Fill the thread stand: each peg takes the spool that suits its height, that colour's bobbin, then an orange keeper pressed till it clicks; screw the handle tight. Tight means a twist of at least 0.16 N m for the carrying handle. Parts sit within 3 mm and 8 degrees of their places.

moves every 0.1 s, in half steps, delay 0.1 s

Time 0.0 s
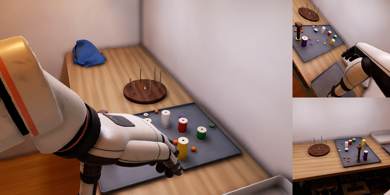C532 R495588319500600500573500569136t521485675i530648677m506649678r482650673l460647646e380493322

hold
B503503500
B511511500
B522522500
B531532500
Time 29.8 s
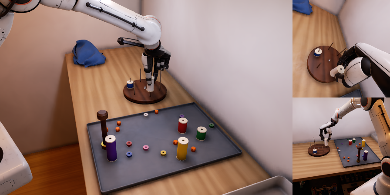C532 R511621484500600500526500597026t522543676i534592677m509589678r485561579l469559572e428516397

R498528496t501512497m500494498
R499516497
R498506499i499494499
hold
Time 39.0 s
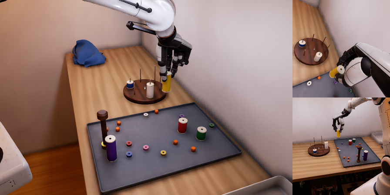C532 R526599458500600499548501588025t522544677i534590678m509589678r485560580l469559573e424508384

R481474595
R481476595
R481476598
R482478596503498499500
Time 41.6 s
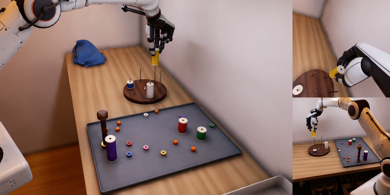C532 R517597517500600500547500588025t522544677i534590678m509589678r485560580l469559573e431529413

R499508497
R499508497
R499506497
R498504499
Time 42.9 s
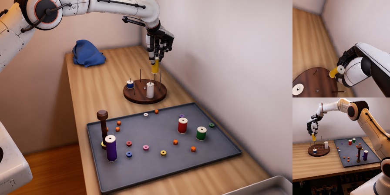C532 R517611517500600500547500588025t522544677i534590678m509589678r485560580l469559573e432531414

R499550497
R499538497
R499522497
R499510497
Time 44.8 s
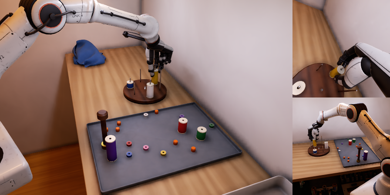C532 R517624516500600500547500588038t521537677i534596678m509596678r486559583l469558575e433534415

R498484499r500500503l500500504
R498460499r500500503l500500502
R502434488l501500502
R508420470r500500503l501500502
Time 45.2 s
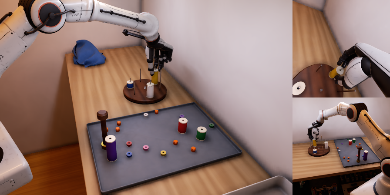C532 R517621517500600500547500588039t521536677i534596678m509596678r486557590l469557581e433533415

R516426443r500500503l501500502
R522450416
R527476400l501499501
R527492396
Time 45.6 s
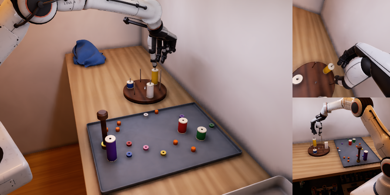C532 R520606505501600501547499588039t521536677i534596678m509597678r486557594l470556584e430524407

R528502394497498501500l500499501
R529506392
R528510394
R529512392
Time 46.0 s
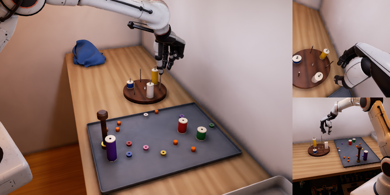C532 R526606483501600501547499588039t521536677i534596678m509597678r486557594l469555585e430517396

R529514397
R528518394
R527520396
R527520396
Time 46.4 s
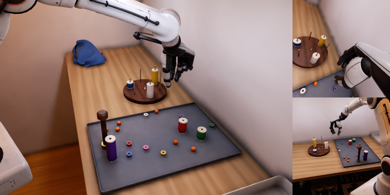C532 R532609460501600501546499589039t521536677i534596678m509597678r486557594l469555585e431514387

R528524398
R526528402499500502500
R524536410
R518544423
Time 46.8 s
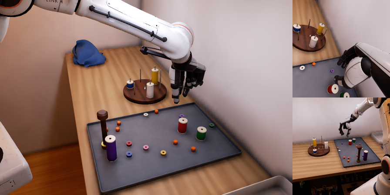C532 R538615438501600501546499589039t521536677i534596678m509597678r486557594l469555585e434514379

R512542451
R505536475
R501524494
hold
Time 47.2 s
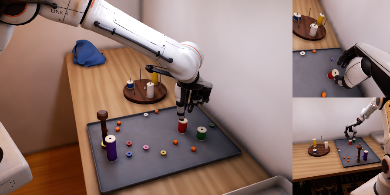C532 R542624426500600501546499589039t521536677i534596678m509597678r486557594l469555585e438517376

hold
hold
hold
hold
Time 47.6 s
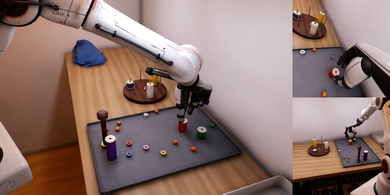C532 R542625426500600500547500589039t521536677i534596678m509597678r486557594l469555585e439517376

R495498502
hold
hold
hold
R498516499
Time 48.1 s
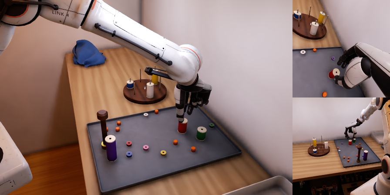C532 R541625426500600500547500589039t521536677i534596678m509597678r486557594l469555585e439517376

R498534499
R497544501
R497538501
R498522499
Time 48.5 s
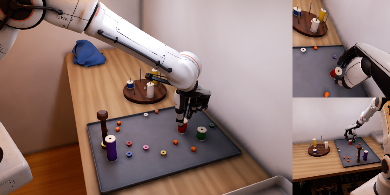C532 R541631426500600500547500589039t521536677i534596678m509597678r486557594l469555585e441519376

R498506499
hold
hold
Rt500505500i500496500m500495500
hold
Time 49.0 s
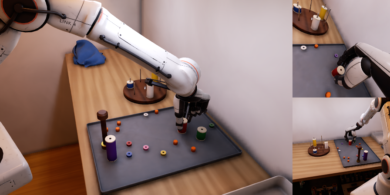C532 R541635427500600500547500588039t521536677i534596678m509597678r486557594l469555585e442521377

Rt500505500i500496500m500495500
Rt500505500i500496500m500495500
Rt500504500i500496500m500495500
Rt500499500i500495500m500499500
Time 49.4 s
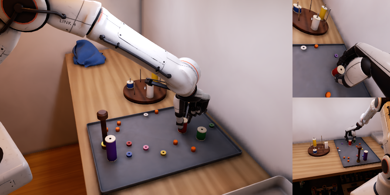C532 R541635427500600500547500589028t521542677i534592678m509591678r486557594l469555585e442520377

Rt500503499i500499500m500498499
Rt500509498i499498499m500496498r500500498l501501498
Rt501514497i499497499m500495498r500500496l501501496
Rt501510498i499497499r500500496
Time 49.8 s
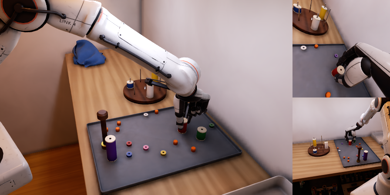C532 R541635427500600500547500589027t521542677i534590678m509589678r486557594l469555585e442520377

Ri499496499r500500496l501501496
Rr500500496l501501496
Rr500501496
Rr500501496l500501497
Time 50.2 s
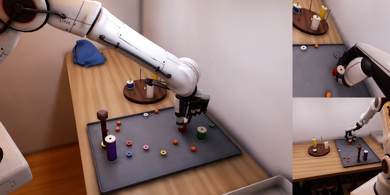C532 R541635427500600500547500589025t522543677i533590678m509589678r486557588l470557579e442520377

Rt500509498r500501496l500501497
R498484499
R497462501r500501496l500501497
R491438516500498500500
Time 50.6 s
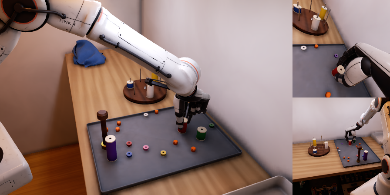C532 R541634427500600500547500589025t522543677i533590678m509589678r486558584l470558575e442520376

R478428538
R469428563500496500500t500510497i500495499m500494498r499502498l500501498
R461440577500494500500t500512497
R457454584500492500500t500513496i499494498m500493497l500500499
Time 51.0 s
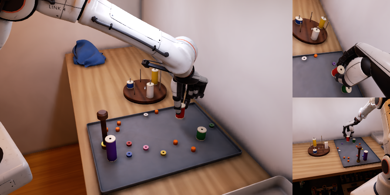C532 R538620434500600500545499589025t522543677i534590678m509589678r486559581l469559573e435515378

R455460587500492500500r500501499
R457464588500492500500
R457466588500490500500m499493498
R456470590502488501500
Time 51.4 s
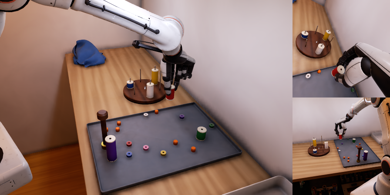C532 R529611453501600500540500592025t521543676i534590678m509589678r486561579l469559572e430512384

R456474590502488501500
R457478588500490500500
R454478593502490501500
R454478589502488501500
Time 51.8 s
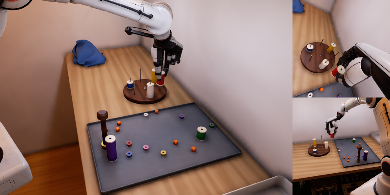C532 R520605474500600499532501595025t521544676i533590678m509589678r486561579l469559572e427513391

R455480592503488499500
R456484590503490499500
R456486590503490499500
R456492590502492501500
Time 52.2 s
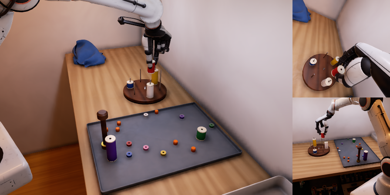C532 R510602494500600499524501597025t521544676i533590678m509589678r486561579l469559572e426516400

R456498590502492501500
R460510583503494499500
R467524566503496499500
R477534544
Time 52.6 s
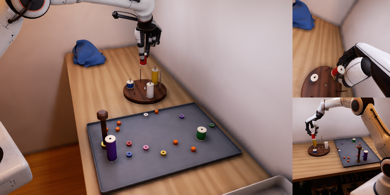C532 R501602514500600499518501598025t521544676i533590678m509589678r486561579l469559572e427523410

R489534519
R499520502503500499500
R500508496
hold
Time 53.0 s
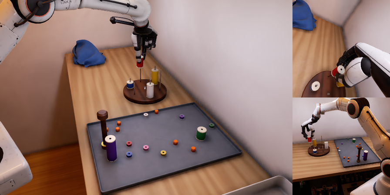C532 R498609521500600499517501599025t521544676i533590678m509589678r486561579l469559572e427526414

hold
hold
hold
hold
R503498495
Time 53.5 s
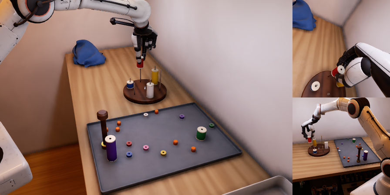C532 R498609520500600500517500599025t521544676i533590678m509589678r486561579l469559572e427526413

hold
hold
hold
R498500499
R498502499
